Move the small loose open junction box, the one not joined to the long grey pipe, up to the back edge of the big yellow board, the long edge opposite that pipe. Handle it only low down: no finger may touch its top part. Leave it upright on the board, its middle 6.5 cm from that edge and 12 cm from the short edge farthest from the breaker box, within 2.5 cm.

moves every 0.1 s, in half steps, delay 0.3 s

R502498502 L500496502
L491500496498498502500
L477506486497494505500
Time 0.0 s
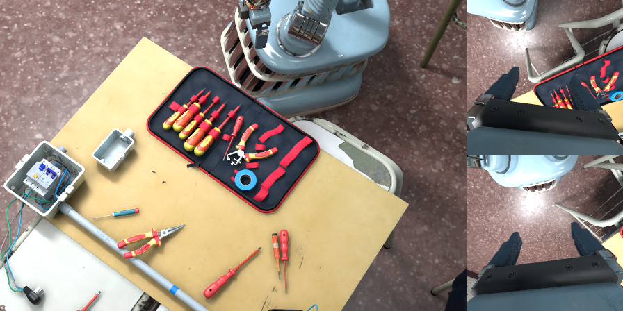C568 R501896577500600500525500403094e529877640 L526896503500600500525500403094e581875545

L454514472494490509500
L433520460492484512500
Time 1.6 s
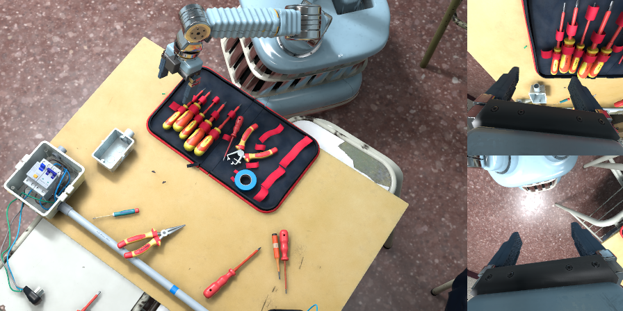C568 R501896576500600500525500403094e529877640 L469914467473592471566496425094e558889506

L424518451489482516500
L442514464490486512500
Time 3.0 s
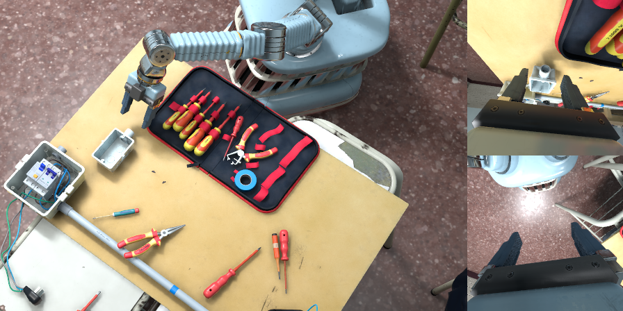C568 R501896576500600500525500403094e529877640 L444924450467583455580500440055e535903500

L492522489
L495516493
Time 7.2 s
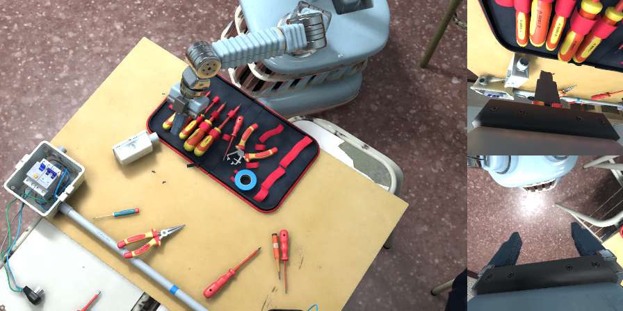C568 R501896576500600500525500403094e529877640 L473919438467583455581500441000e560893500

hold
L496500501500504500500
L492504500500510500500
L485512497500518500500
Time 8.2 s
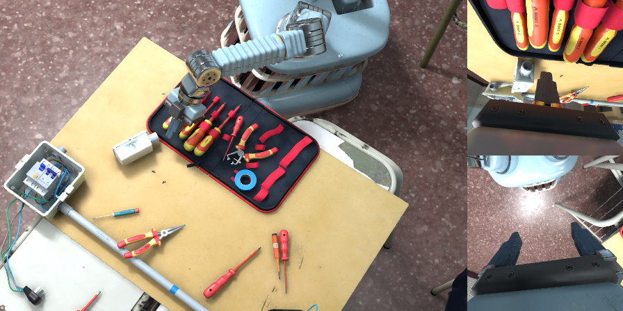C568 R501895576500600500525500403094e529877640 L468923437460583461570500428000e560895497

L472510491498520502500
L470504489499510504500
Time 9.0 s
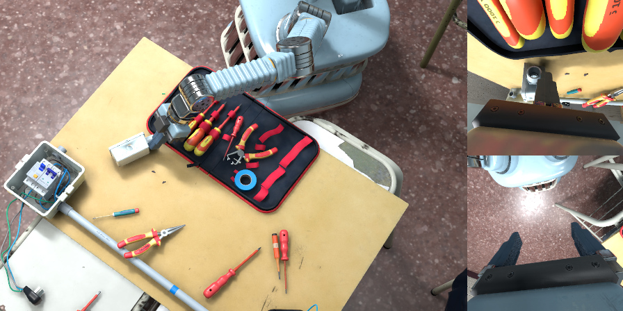C568 R501895576500600500525500403094e529877640 L456930432447580472547500412000e553905488

L469496486497502507500
L469496487495502505500
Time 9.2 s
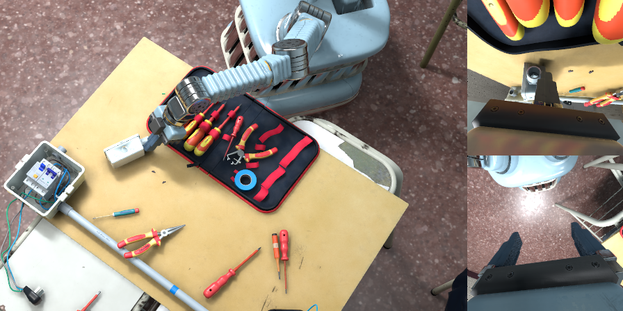C568 R501895576500600500525500403094e529877640 L453930431445579472546500411000e549907488

L470494489495502505500
L483488495
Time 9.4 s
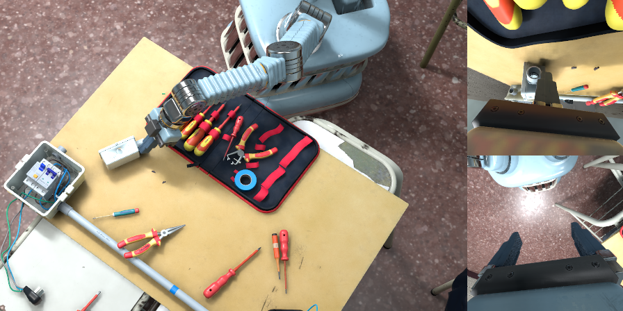C568 R501896576500600500525500403094e529877640 L449930429444578472545500411000e546910487

L500474502
L517460515495500497500
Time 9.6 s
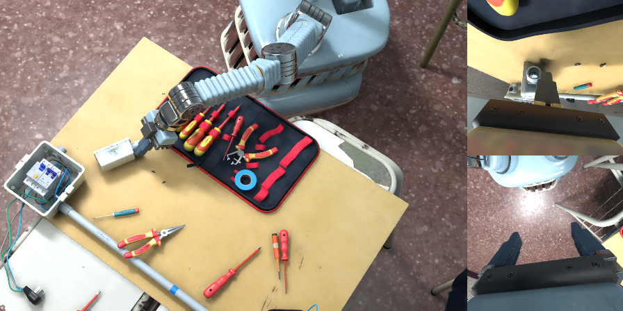C568 R501896576500600500525500403094e529877640 L446930428442576472544500410000e542912487

L527450525488498490500
L527454534481494483500e517462523
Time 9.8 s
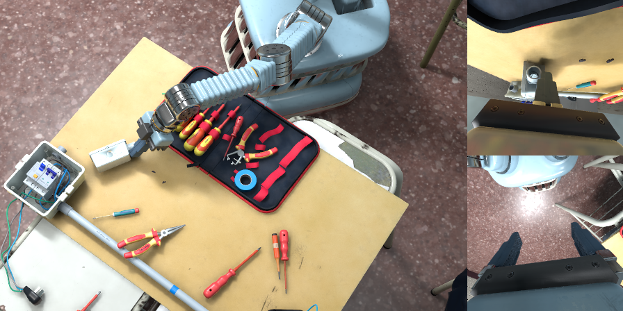C568 R501896576500600500525500403094e529877640 L444929427441575471544500410000e539913488

L523464538476492478500e511462526
L519472537473492475500e506466529
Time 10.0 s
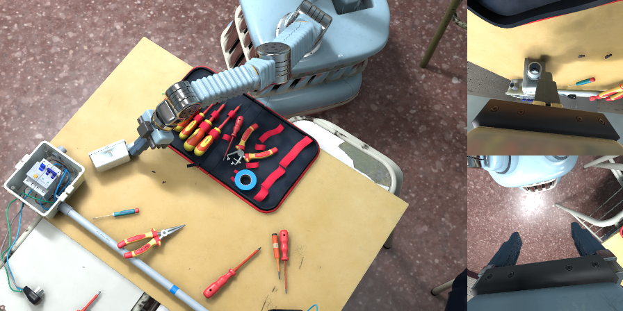C568 R501896576500600500525500403094e529877640 L445926428441575470544499410000e540912489

L519476535473492475500
L516478530476492478500
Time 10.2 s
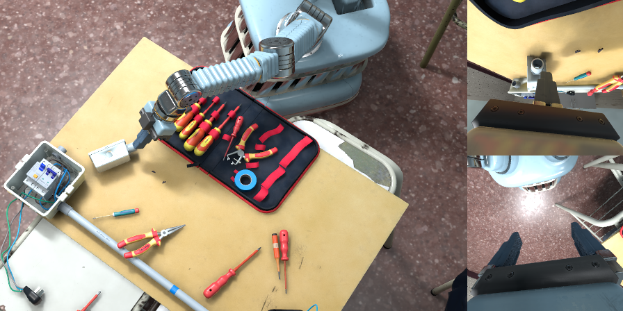C568 R501895577500600500525500403094e529877640 L448922431446576465545491411000e542907491

L513484524483494485500
L507488517490496490500
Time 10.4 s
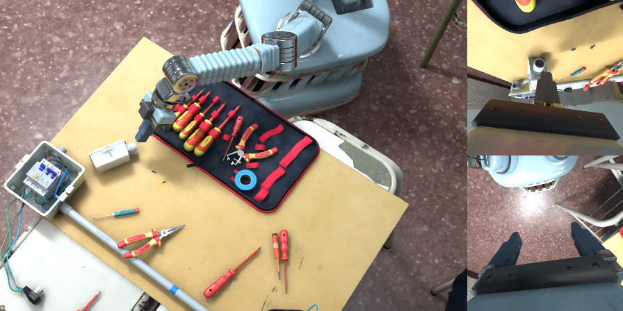C568 R501895576500600500525500403094e529877640 L449919434453577457546479414000e543904494

hold
hold
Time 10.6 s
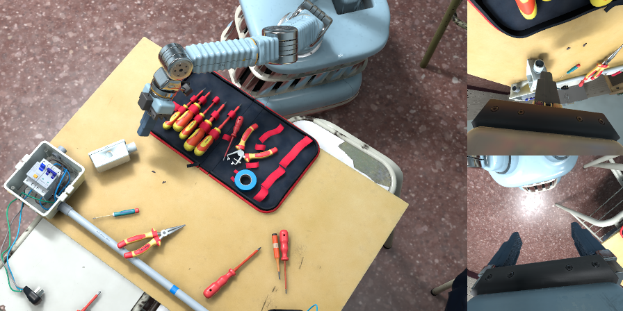C568 R501895576500600500525500403094e529877640 L451917437461576449546468417000e543901497

hold
hold
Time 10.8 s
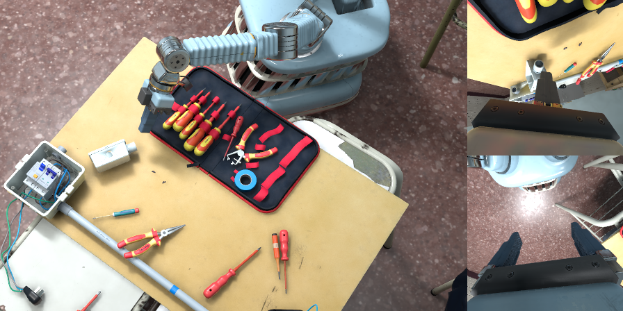C568 R501896576500600500525500403094e529877640 L452916439464576445546463419000e543900498

L498498502495500497540
L496502501490498492540
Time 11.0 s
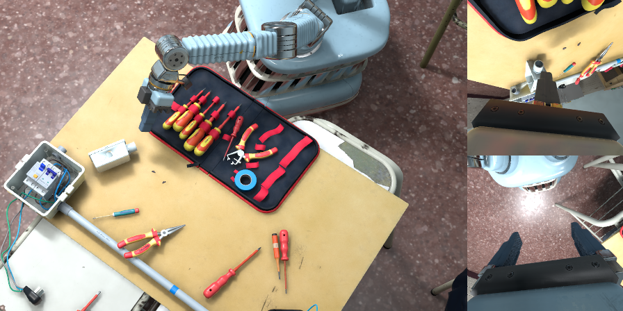C568 R501896576500600500525500403094e529877640 L452916439465576445546463420000e542900498

L494508501483496485540
L494510499478494480530
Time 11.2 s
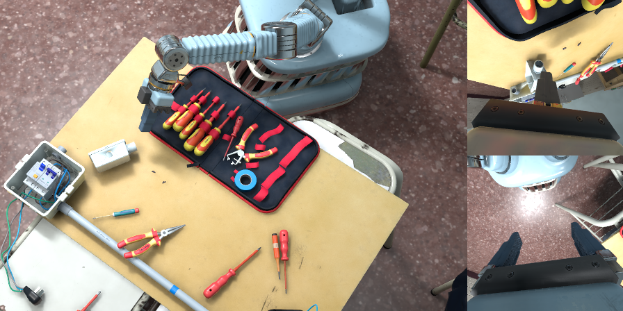C568 R501896576500600500525500403094e529877640 L452916439465576445546462420000e542900498

L492510500473492477500
L490512500471492475500
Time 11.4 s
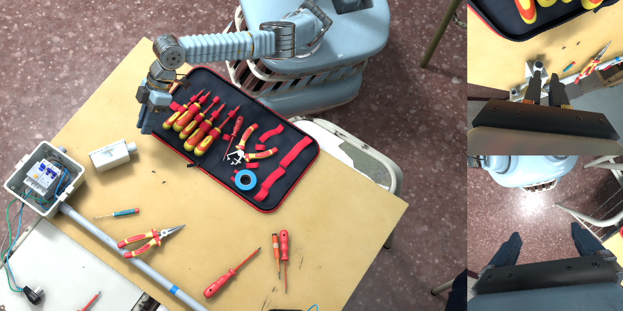C568 R501895576500600500525500403094e529877640 L451917439468575441545458422026e541900499

L490510500471492473500
L490510500471492473500
